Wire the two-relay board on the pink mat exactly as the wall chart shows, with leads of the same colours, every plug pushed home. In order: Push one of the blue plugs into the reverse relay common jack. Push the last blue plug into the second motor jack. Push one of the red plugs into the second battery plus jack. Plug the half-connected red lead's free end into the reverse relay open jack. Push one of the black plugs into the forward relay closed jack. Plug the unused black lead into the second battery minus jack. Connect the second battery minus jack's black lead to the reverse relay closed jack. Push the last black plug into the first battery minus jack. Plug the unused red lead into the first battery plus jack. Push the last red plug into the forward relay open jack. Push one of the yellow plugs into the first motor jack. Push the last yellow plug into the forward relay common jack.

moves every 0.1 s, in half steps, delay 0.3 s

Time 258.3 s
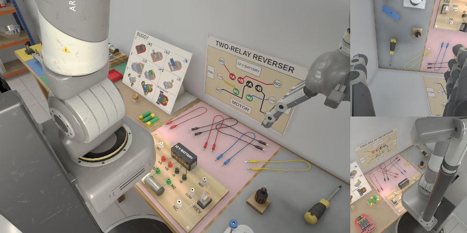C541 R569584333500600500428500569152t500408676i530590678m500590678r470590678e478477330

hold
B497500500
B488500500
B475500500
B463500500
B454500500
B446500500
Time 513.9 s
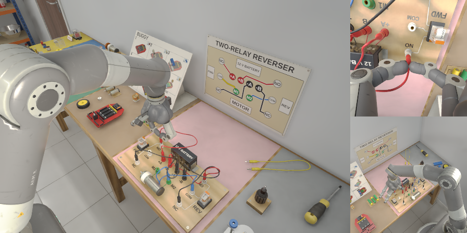C541 R479657403500600500426500567000t500487658i530623658m500509660r470624658e440544323

R501512498r500497502
R500520500i500498502r500499501
R498524499
R501524498i500499501r500499501
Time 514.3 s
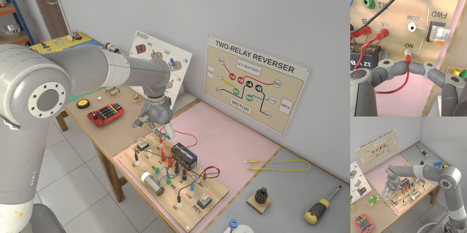C541 R479657403500600500426500567000t500487657i530619662m500509659r470620661e441545323

R501518498t500503500i500501499r500500499
R500514500
R500508500t500504500i500499500r500499500
R500504500i500498502m500493499r500497502
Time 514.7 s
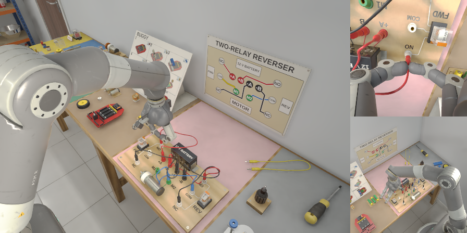C541 R479659403500600501426500567000t500487656i530619662m500509658r470619662e441545324

R500504500
hold
Rt500503499i500502498m500494498r500501500
hold
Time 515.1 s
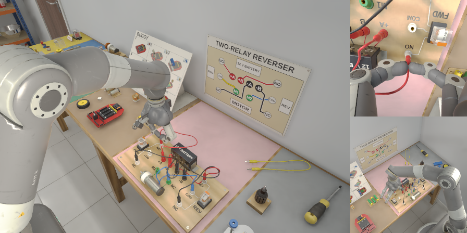C541 R479659403500600500426500567000t500487657i530619662m500509659r470617662e441545323

hold
R500502500r500499501
R500500500i500503497r500498501
R500496500r500498502
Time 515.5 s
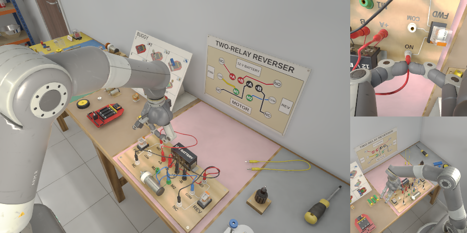C541 R479659403500600500426500567000t500487657i530617664m500509659r470618662e441545323

R500494500i500503498r500498502
Ri500503498r500497502
Ri500502498r500500499
Rt500503499i500499500m500495498r500499500
Ri500498502r500495504
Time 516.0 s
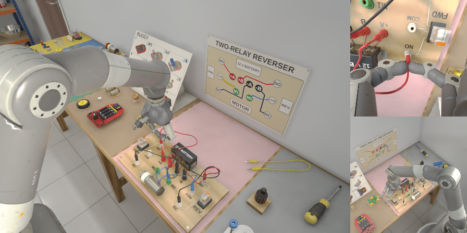C541 R479658403500600500426500567000t500487658i530616664m500509660r470616665e441545323

Ri500493504r500493505
Ri500493505r500493505
R500498500r500497502
R501496498i500495503r500498501
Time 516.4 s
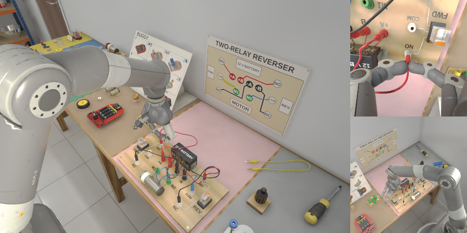C541 R479658403500600500426500567000t500487658i530612667m500509661r470610668e441545323

Ri500497502
Ri500498501
Ri500498501r500498501
hold
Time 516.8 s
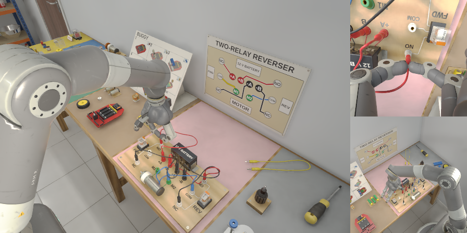C541 R479658403500600500426500567000t500487659i530606671m500509661r470607670e441545323

Rt500502498i500501499m500496497r500501500
Rt500498499i500509494m500502498r500509494
Rt500493499i500516489m500509499r500515489
Rt500492499i500517487m500510499r500514489
Rt500493500i500511491m500508500r500511491
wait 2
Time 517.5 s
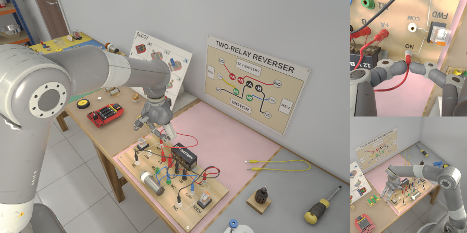C541 R479657403500600500426500567007t500483658i530617663m500514660r470617663e441545323

hold
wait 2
R500494500
R500484500
R500466500
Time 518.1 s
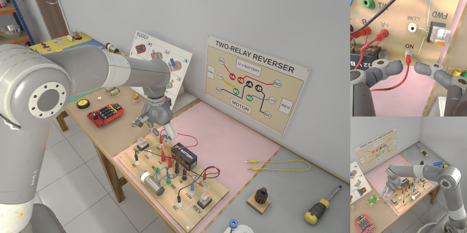C541 R479657403500600500426500567019t500478658i530624657m500520660r470625657e441545323

R500446500
R498428499
R500418500
R507420498
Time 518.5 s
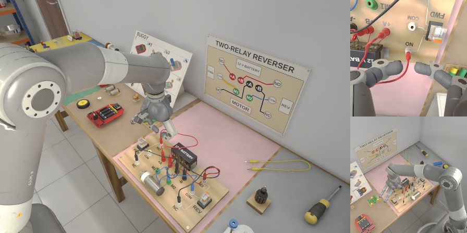C541 R479648403500600500426500567019t500478658i530624657m500520660r470625657e438543321

R518432495499504502500
R544456487501510503500
R574484477501518503500
R598504470503524505500
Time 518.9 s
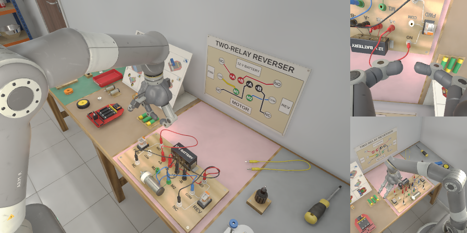C541 R480633403500600501426499568019t500478658i530624657m500520660r470625657e435540318

R611512468505528506500
R616514465505528504500
R616516463506528502500
R616516465506528502500
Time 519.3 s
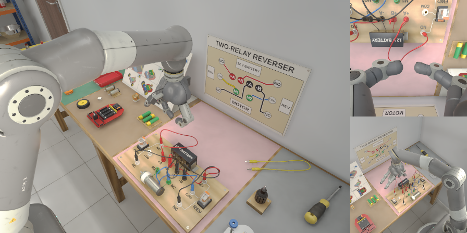C541 R500632397497600503439496579019t500478658i530624657m500520660r470625657e443544318

R614514465506528502500
R614514465506528502500
R614514465508528500500
R612518464508528500500
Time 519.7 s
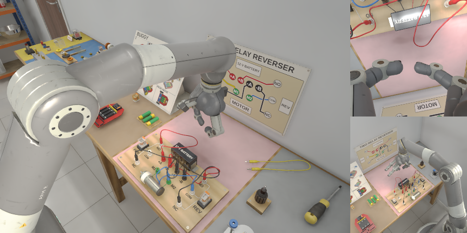C541 R529636388495600508460490591019t500478658i530624657m500520660r470625657e456551319

R609520465506526500500
R599532470504524499500
R581548475504518499500
R565564481503512499500
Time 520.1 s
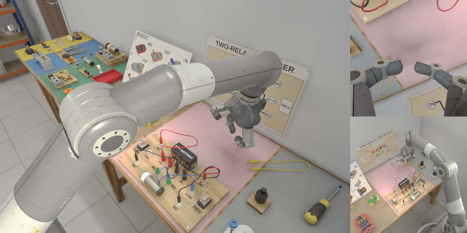C541 R550639381496599514478486596019t500478658i530624657m500520660r470625657e470563319

R553574483503510499500
R541568490503506499500
R525548493503504497500
R514526496
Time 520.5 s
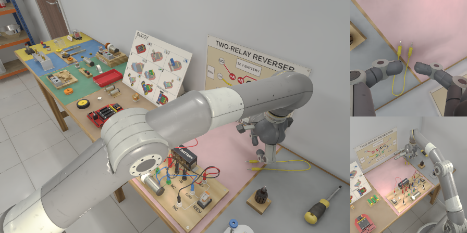C541 R566652376497599516489484598019t500478658i530624657m500520660r470625657e481577320

R504510499
R502502501500500500500
hold
hold
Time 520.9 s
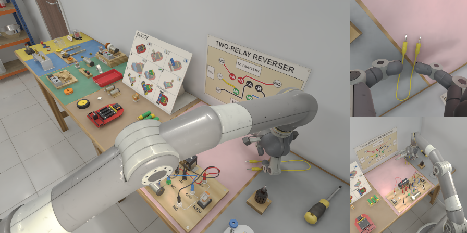C541 R570659375498598518491482598019t500478658i530624657m500520660r470625657e483581319

R497512501498504499500
R497524501496508499500
R497540501496512499500
R496550499496514501500
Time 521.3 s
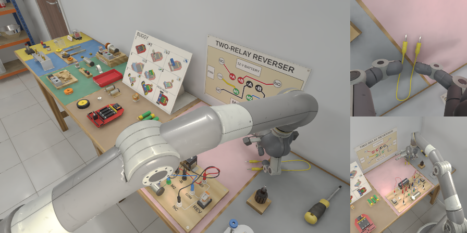C541 R570660375498599517492483598019t500478658i530624657m500520660r470625657e483581320

R498548499
R499538502498504499500e508510496
R500524500
R501512498
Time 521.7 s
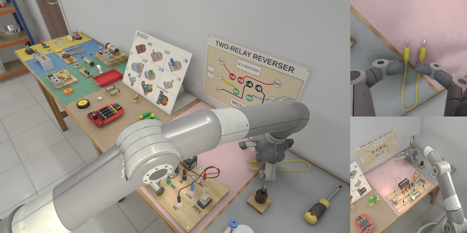C541 R569670375499599514500486599019t500478658i530624657m500520660r470625657e484583321

R500504500
hold
hold
Rt500506500m500495500
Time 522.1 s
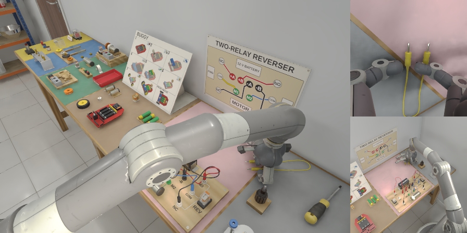C541 R570673375500599514501486599019t500478658i530624657m500520660r470625657e484584320

hold
Rt500506500m500495500
Rm500495500
Rt500503500m500495500
Rt500503500m500495500
Rt500504500m500495500
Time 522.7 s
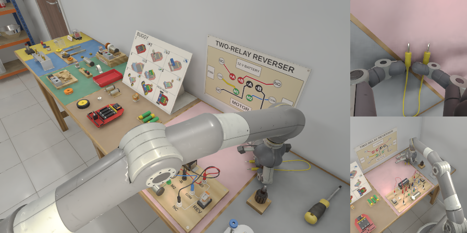C541 R570673375500599514501486599008t500484658i530624657m500515660r470625657e484584320

Rt500499500m500499500
Rt500501499i500498502m500497498r500498502
Rt500502498i500495505m500496497r500493506
R500500500t500503498i500493506m500495497
